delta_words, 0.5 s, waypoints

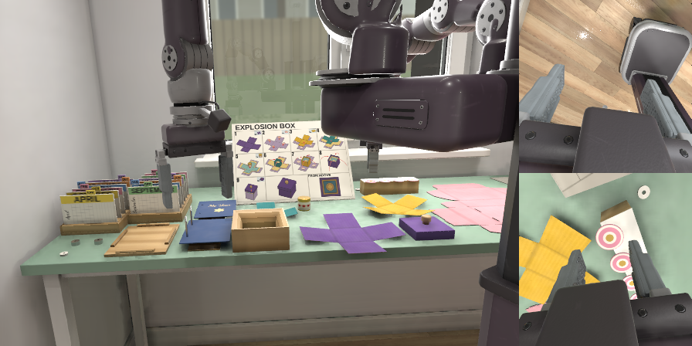R 390 271 1177, 0 100 0, 21 0 98, 54. L -112 169 565, 0 100 0, 89 0 45, 94. Base. Camera 375, -1 23 97, 100 3 0

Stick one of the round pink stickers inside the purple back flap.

R left 1 down 31 away 5 tipaway 2 tipright 1 close 6 L right 0 B500500500
